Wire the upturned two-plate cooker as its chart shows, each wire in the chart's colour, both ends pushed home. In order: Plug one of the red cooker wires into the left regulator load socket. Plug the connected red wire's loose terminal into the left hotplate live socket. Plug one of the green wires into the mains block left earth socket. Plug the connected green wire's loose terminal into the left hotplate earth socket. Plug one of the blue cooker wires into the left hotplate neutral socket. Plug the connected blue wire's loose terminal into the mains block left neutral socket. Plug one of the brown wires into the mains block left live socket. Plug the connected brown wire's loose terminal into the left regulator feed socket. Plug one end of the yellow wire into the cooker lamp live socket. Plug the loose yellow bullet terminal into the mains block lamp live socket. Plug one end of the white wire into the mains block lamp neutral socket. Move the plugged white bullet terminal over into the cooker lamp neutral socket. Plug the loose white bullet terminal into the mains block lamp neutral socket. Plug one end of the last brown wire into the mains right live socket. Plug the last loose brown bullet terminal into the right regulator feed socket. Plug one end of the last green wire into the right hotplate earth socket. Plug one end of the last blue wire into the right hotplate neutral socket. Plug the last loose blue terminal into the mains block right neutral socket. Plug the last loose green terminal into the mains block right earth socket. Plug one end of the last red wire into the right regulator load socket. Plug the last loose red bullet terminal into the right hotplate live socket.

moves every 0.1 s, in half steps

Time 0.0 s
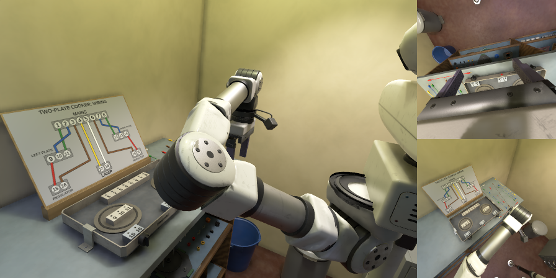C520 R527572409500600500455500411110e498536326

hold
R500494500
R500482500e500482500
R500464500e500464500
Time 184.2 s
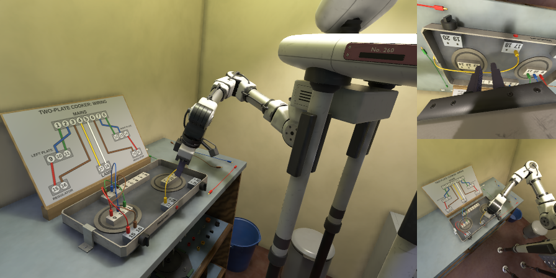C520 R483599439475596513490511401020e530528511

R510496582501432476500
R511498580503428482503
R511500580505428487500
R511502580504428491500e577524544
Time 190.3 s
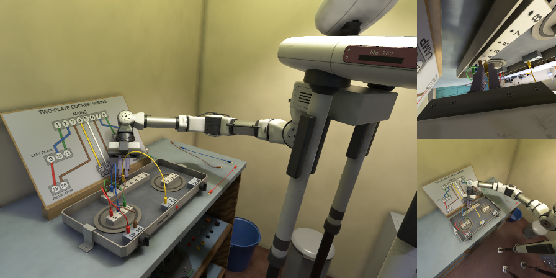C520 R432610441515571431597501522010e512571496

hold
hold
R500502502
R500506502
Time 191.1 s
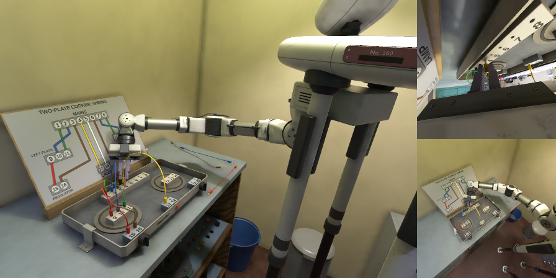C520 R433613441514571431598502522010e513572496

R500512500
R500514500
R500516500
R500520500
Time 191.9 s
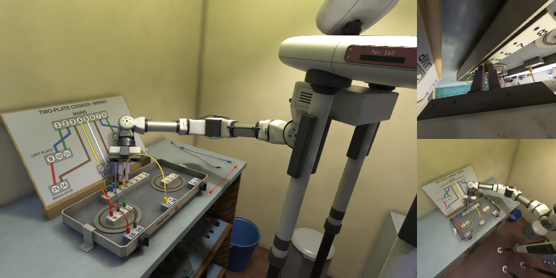C520 R432615441514570430597503522010e513574496

R500534500
R498502502502500498500
R500502502
hold
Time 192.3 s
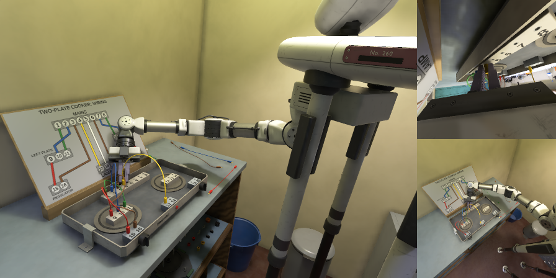C520 R432615441515570430597502523010e513575495

hold
hold
hold
R500498502504502499500
R500496502
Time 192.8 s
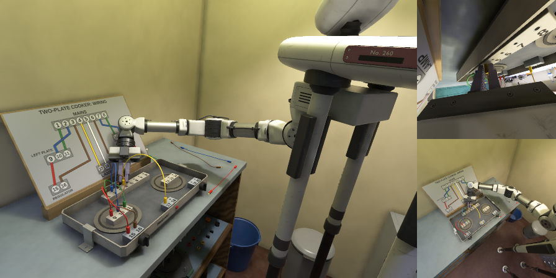C520 R432615441515570430597502522010e513574496

R500496502502500500500
hold
hold
R500500500
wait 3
R500500500500500500510
R500500500500500500506
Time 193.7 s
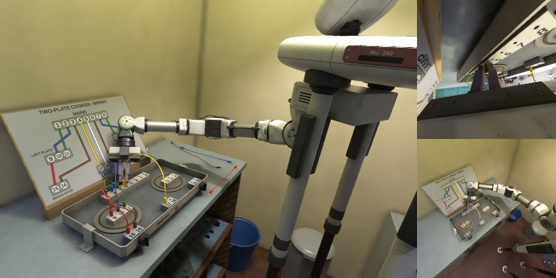C520 R432615441515571431598502522010e513574496

hold
hold
R500498502
R498484510
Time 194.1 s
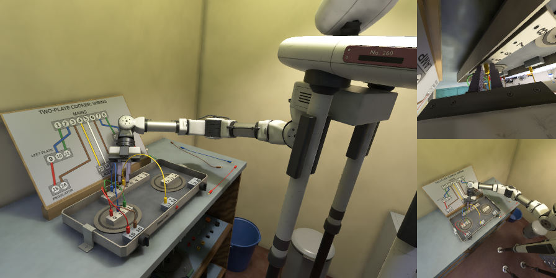C520 R432615441515571431598502522016e513574496

R496464522502502500500
R496448530502504498500
R496442532505506497503
R498432532507510495500e507456518
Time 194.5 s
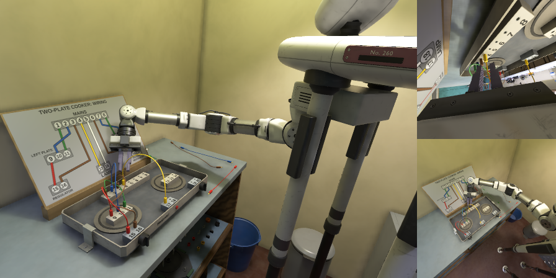C520 R432605447513572432598500519016e513570497

R500422533509516496504e513448527
R502408539511522496500
R501398545513524494500
R501400557514528492500
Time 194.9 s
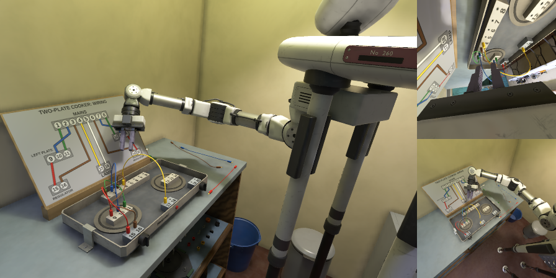C520 R432586455506577437600496504020e516559503

R500408571514530492503e524430525
R501426590513532494500
R502444602513532496500
R502468613511530496500
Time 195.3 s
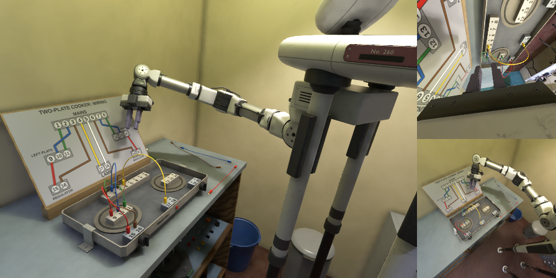C520 R432572473495583444598493481023e521547508

R501482620511530496500
R503494621511530498500e526478523
R502498623511530498503e525480519
R502500623508530500500e519484516
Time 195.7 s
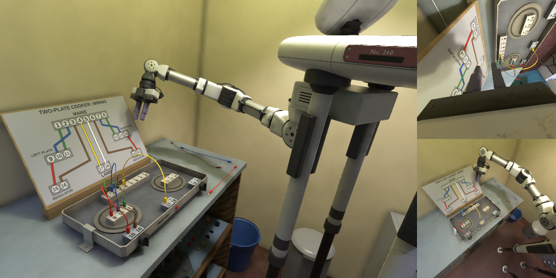C520 R432571497486587452592493461023e526543513

R502502623506530499500e517488509
R502508623506532499500e515492507
R503514619506532499500e509496504
R500532612508534502500
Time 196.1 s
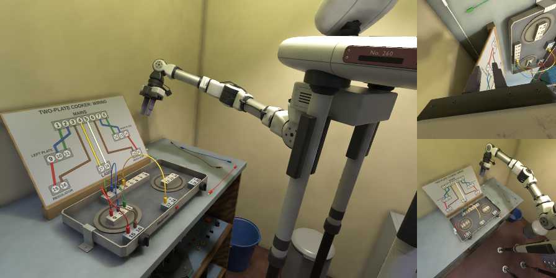C520 R433573521477588459581494442026e529541514

R502552604506534503500
R502574592506536503500
R501590578504534503500
R500602561503534505500e539550532
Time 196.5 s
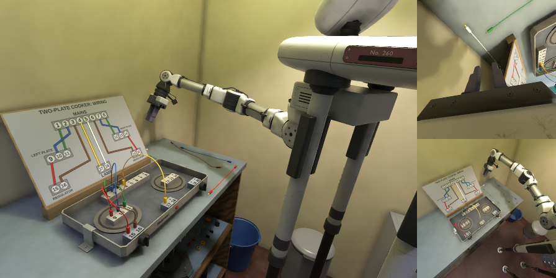C520 R433588538466589469565498424026e533548518

R501610549501532506500
R502606541501528506500
R501598535499524504500
R497582526499520504500
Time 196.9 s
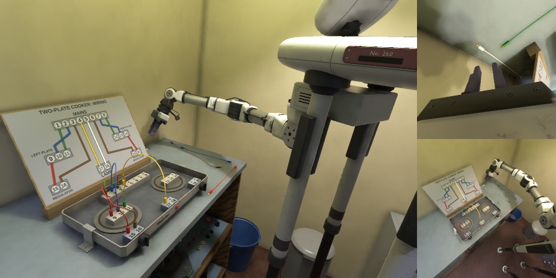C520 R433608547458588476550500413026e539559523

R495570517499516504500e507530504
R491558506e501522496
R490550500502504500500
R491534494
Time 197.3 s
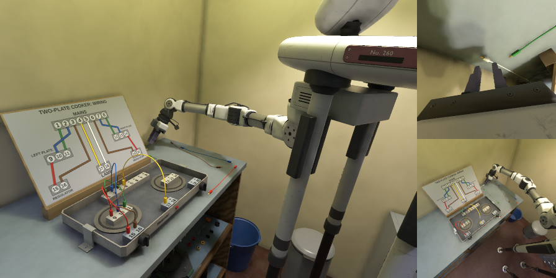C520 R432619548456587478545500411026e539565523

R494514497
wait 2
R500500500
hold
R496510497
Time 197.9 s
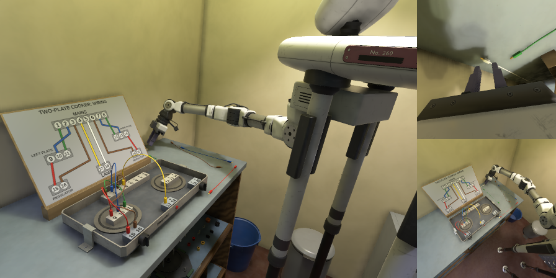C520 R431620547456587479545501411026e539566522

R493520495
R487530493498500500500
R485534493
R485530493
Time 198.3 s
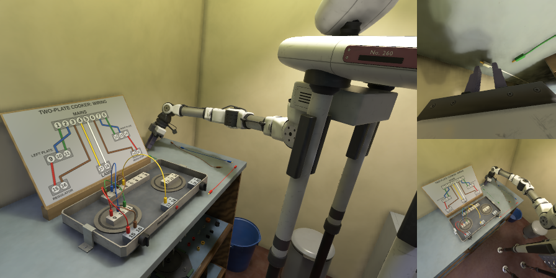C520 R429625547456587478545500411026e536568520

R489524494
hold
R498506500
R498504500500500500474
hold
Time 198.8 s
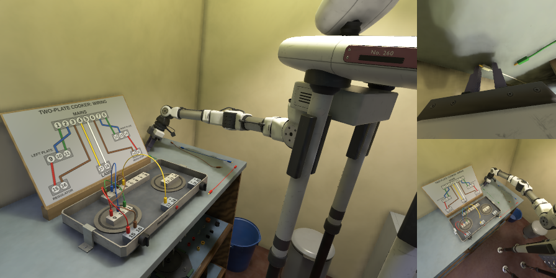C520 R427628545456587478545500410025e534570518

hold
hold
hold
hold
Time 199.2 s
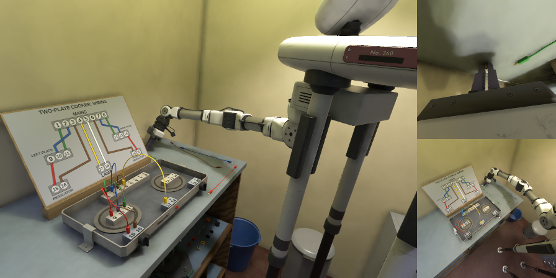C520 R427628546455587478545500410007e534570518

hold
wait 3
R502482500
R506460501
R517436505
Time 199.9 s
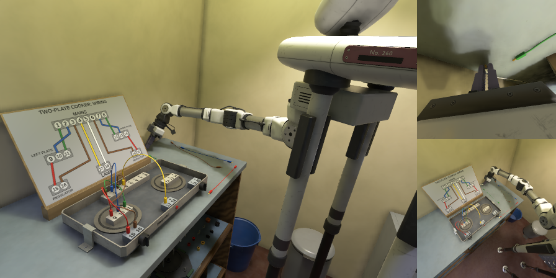C520 R428624546456587478545500411007e534568519

R533428509500498500500e547464532
R556420517500496502500e567460544
R575424525
R597450525498496500500
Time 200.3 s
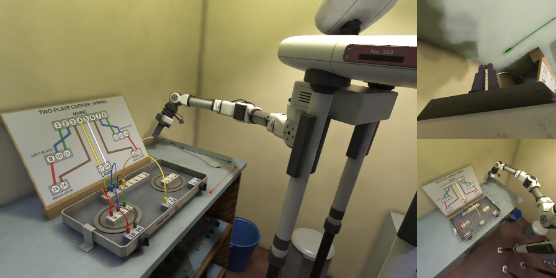C520 R440609549455587478546501411007e547561527

R613484518498494500500e614500543
R617520496498494500500
R612542471
R600554448498496500500
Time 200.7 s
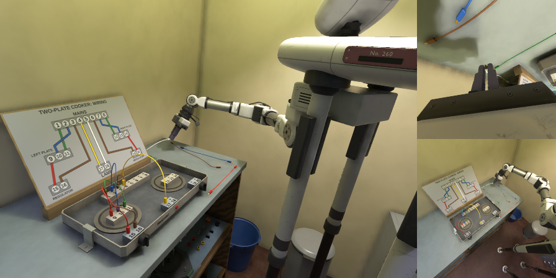C520 R462613547456587476548501412007e571564534

R588556444498494500500e599532505
R571552451
R554550464
R531550478
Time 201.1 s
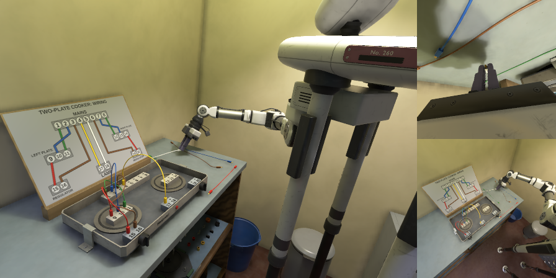C520 R476623539457586475550500414007e588570535

R514548491
R504532499
hold
hold
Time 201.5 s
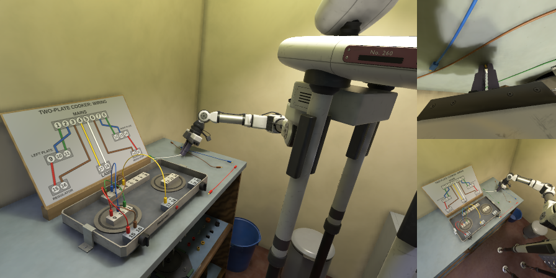C520 R477628538457586474550500414007e590574534

hold
hold
R500500500500498500517
hold
R500500500500500500500
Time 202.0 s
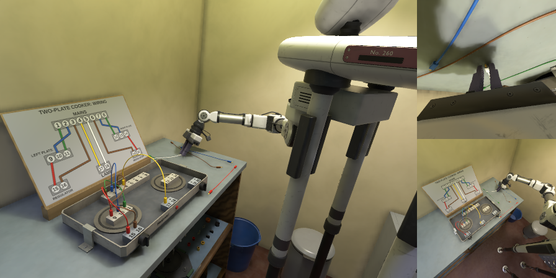C520 R477628538457587474551500414021e590574534

hold
hold
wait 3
R506482503505500495500e497474506
R511464506510498490500e494452509
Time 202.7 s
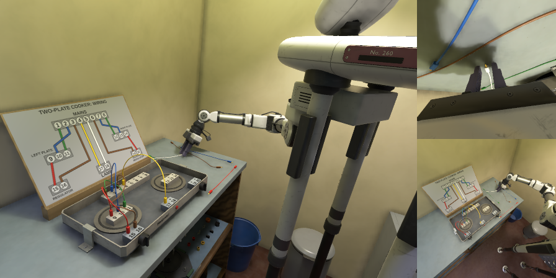C520 R477628538457587474551500414024e590573534

R511452506516498483500
R508458502521496476500
R496470497529494465500
R488484489536492454500
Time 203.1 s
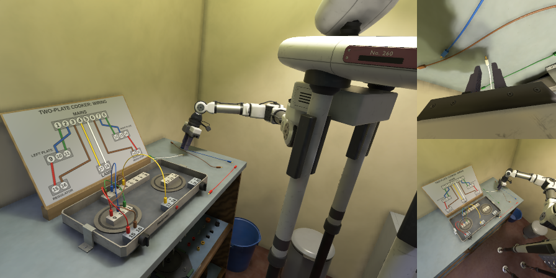C520 R478619539473595488553504416024e583559536

R481492484539492447500e372416485
R477494481542492443500e357424470
R477492483544492441500e350440454
R477492483542490441500e348466442
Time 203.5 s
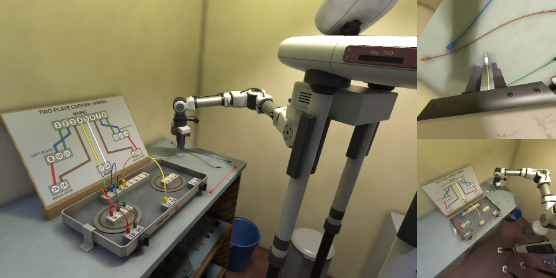C520 R474618536511598515560506420024e557545530

R477492483540492441500e355486431
R479492484538492442500e364500422
R484500487534494450500
R489510492527494458500
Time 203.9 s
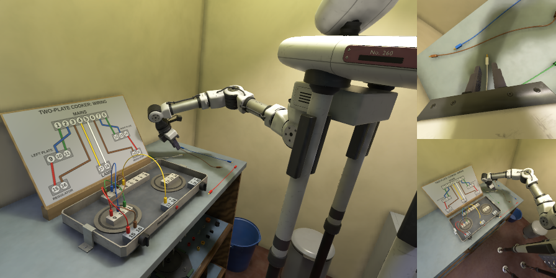C520 R470616533544580540566502425024e530544516

R500526500517496475500
R505536505509498487500
R507528507
R504514501500500498500
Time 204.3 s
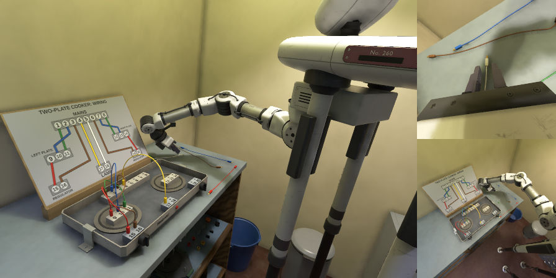C520 R470622533553571547567499426024e524549511

hold
R500500500
hold
hold
R505508505
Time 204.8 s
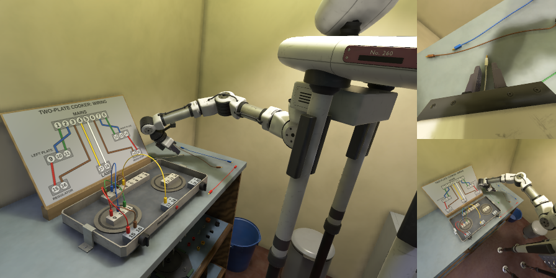C520 R470622533553570547567499426024e524550511

R512518511
R519526516
R519528518
R515522515e509504508
